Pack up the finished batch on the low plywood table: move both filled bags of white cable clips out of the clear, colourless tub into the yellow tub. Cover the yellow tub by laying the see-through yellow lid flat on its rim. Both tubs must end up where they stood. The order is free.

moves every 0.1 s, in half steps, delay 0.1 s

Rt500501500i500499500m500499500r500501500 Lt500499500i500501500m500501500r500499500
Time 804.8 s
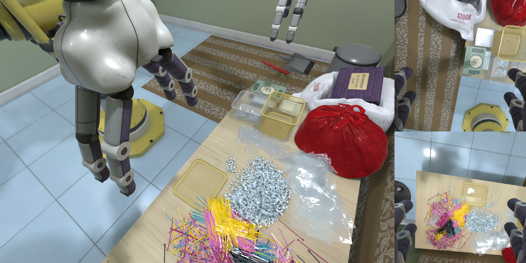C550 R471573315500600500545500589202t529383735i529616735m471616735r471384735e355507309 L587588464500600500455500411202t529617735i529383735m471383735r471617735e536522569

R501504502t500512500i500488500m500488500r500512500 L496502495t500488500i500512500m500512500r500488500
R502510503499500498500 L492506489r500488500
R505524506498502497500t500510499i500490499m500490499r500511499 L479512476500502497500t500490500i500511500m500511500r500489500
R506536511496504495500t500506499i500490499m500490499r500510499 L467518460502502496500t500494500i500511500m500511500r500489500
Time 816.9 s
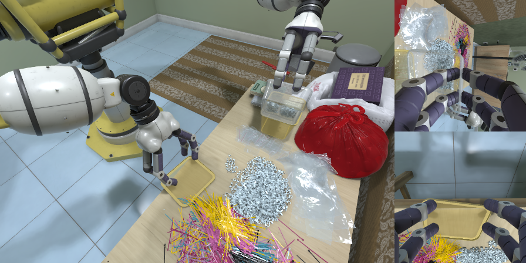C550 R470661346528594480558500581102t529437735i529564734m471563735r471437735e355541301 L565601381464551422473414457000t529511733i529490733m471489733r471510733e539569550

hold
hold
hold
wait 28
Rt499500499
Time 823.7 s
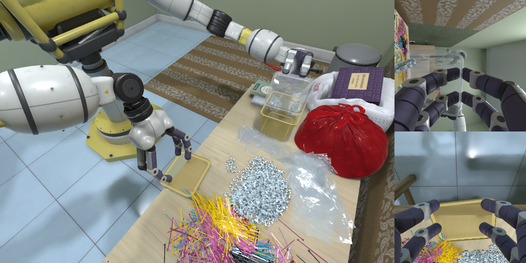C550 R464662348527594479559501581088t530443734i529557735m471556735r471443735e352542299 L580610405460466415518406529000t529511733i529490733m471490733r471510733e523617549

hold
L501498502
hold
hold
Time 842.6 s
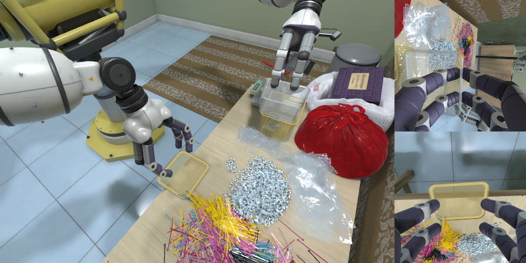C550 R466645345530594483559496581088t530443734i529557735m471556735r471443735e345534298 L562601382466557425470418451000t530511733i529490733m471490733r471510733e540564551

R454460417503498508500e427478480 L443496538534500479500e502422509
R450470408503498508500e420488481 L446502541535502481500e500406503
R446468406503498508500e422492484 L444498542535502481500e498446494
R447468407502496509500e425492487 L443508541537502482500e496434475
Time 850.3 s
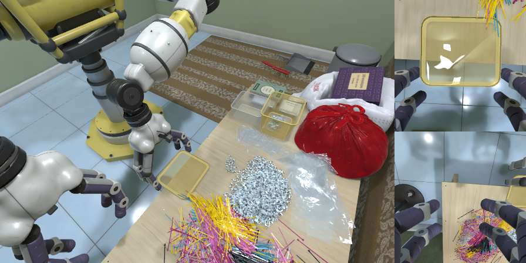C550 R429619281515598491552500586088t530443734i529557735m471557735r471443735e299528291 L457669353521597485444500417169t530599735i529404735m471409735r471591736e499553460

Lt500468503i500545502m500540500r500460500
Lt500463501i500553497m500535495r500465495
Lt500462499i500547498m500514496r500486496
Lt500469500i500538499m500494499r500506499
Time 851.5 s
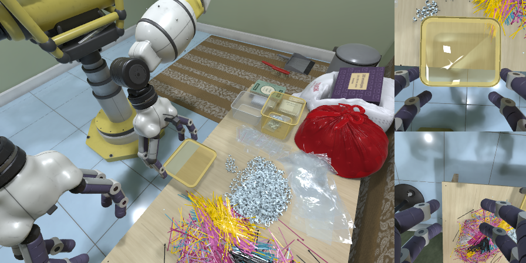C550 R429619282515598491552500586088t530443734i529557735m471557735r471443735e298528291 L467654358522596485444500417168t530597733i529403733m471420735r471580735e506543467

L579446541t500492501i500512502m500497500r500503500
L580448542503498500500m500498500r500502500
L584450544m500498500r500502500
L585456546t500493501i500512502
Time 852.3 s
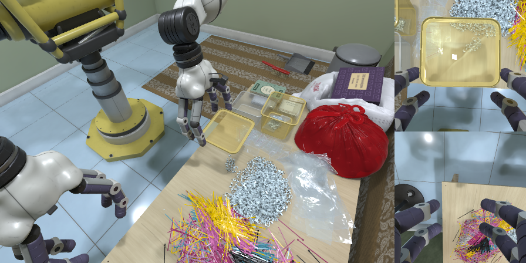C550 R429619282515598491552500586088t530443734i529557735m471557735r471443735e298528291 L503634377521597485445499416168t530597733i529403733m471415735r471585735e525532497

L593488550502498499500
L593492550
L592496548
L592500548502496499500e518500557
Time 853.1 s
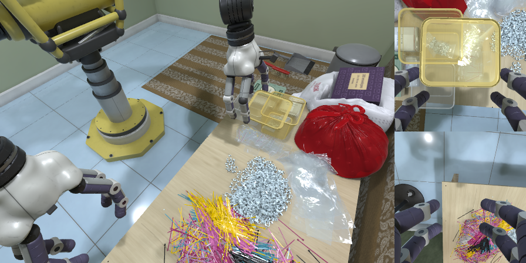C550 R429619282515598491552500586088t530443734i529557735m471557735r471443735e298528291 L544632399521597486447499416168t530597733i529403733m471415735r471585735e536532525

L572496538
L559500531
L541502521
L524500512
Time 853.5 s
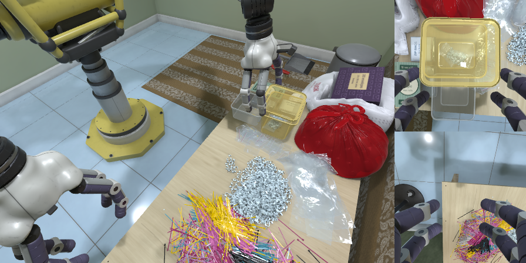C550 R429619281515598491552500586088t530443734i529557735m471557735r471443735e298528291 L559632407521597486447499415168t530597733i529403733m471415735r471585735e538534535

L508498504500498497500
hold
L500500500
hold
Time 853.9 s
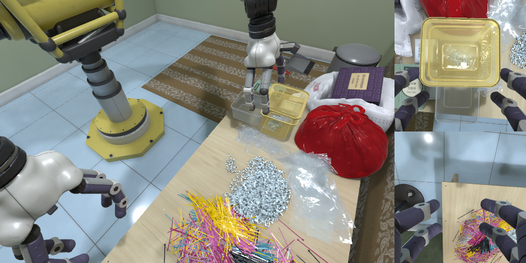C550 R429619282515598491552500586088t530443734i529557735m471557735r471443735e299528291 L561632408522597486448500415168t530597733i529403733m471415735r471585735e538534536

L500502500
L500508500
L502516499499500498500
L502524499498500497500
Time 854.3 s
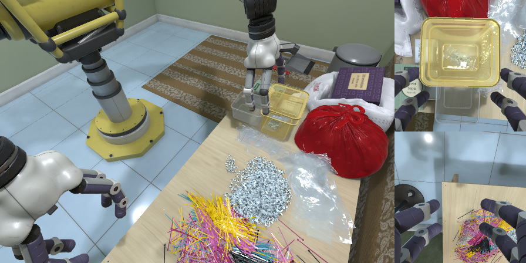C550 R429619281515598491552500586088t530443734i529557735m471557735r471443735e299528291 L561633408522597486448500415168t530597733i529403733m471415735r471585735e538534536

L502530499496500495500
L502526499
L500520500
L500514500
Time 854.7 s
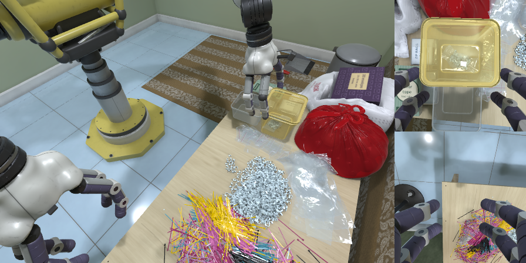C550 R429619281515598491552500586088t530443734i529557735m471557735r471443735e299528291 L561639407524596485448500415168t530597733i529403733m471415735r471585735e538537536

L500512500
L500508500
hold
hold
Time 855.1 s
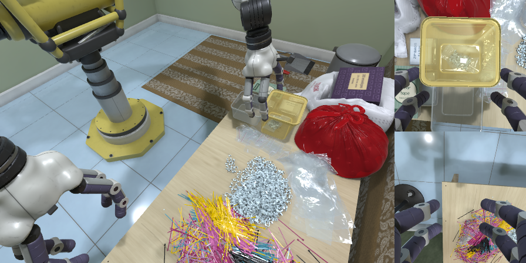C550 R429619282515598491552500586088t530443734i529557735m471557735r471443735e299528291 L562641407525596485448500415168t530597733i529403733m471415735r471585735e538538536

Lt500495501i500509501
Lt500498500i500503500
Lt500501500i500499500m500499500r500501500
Lt500503500i500497500m500496500r500504500
Lt500505500i500495500m500494500r500506500
Lt500511501i500486501m500480500r500520500
Lt500515501i500484501m500476500r500524500
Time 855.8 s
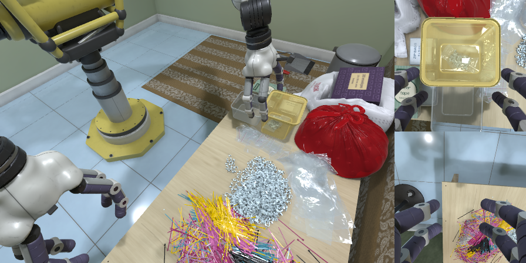C550 R429619282515598491552500586088t530443734i529557735m471557735r471443735e299528291 L561641407525596485448500415179t530602733i529398733m471410735r471590735e538538536

Li500492501m500481499r500519499
hold
Li500502501
Lt500497501
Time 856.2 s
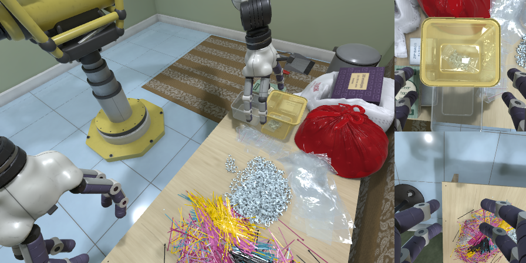C550 R429619282515598491552500586088t530443734i529557735m471557735r471443735e299528291 L561641407525596485448500415202t530616734i529386734m471388735r471612735e538538536

Lt500497500
Li500501500
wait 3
L500498500
L500490500
L498478501
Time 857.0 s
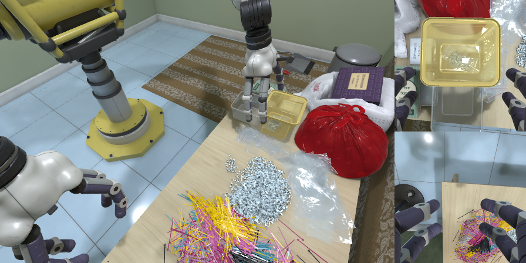C550 R429619282515598491552500586088t530443734i529557735m471557735r471443735e299528291 L561641407525596485448500415200t530613734i529387735m471388734r471612735e538538536

L497456502
L494436505e496464505
L478424514e496456518
L461426525e497458525
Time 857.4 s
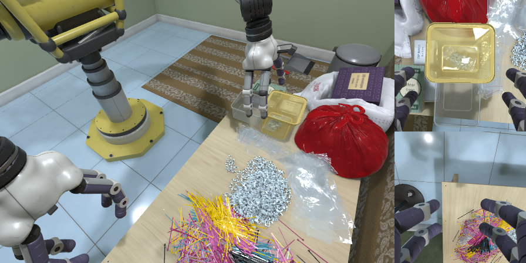C550 R429619282515598491552500586088t530443734i529557735m471557735r471443735e299528291 L561632408525596484448500415200t530613734i529387735m471388734r471612735e538534538

L449432532
L443434534
L447446536
L452454529
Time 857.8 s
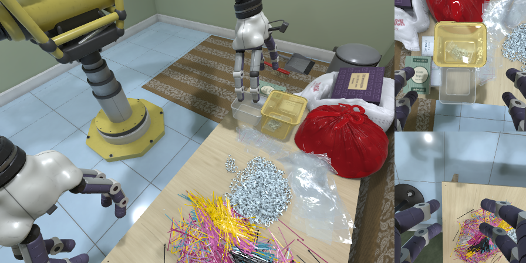C550 R429619281515598491552500586088t530443734i529557735m471557735r471443735e298528291 L550616414526595484448499415200t530613734i529387735m471388734r471612735e537525545

L467466520
L481480512
L494494505
hold
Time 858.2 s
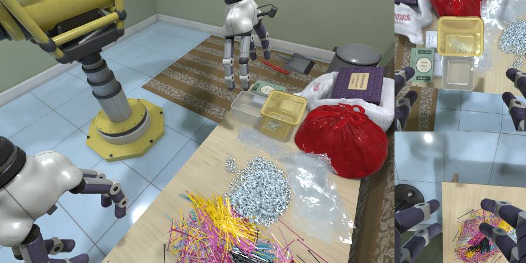C550 R429619282515598491552500586088t530443734i529557735m471557735r471443735e298528290 L543608419526595484448499415200t530613734i529387735m471388734r471613735e537522550

hold
hold
L500500500
hold
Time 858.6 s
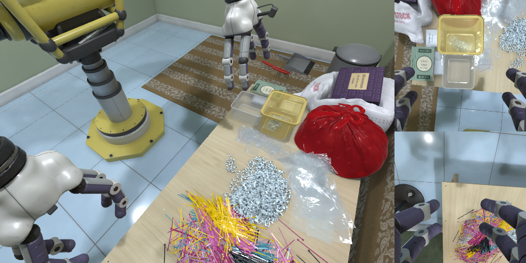C550 R429619282515598491552500586088t530443734i529557735m471557735r471443735e299528291 L542608419525596485448500415200t530613734i529387735m471388734r471613735e537521549

hold
hold
hold
hold
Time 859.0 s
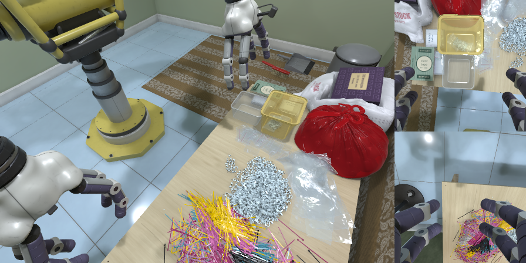C550 R429619281515598491552500586088t530443734i529557735m471557735r471443735e299528291 L542608419525596485448500415200t530613734i529387735m471388734r471613735e537521549

hold
hold
hold
hold
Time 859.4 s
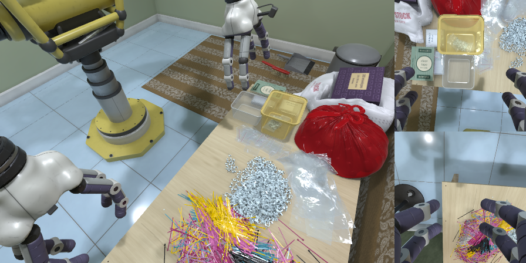C550 R429619281515598491552500586088t530443734i529557735m471557735r471443735e299528291 L542608419525596485448500415200t530613734i529387735m471388734r471613735e537521549

done
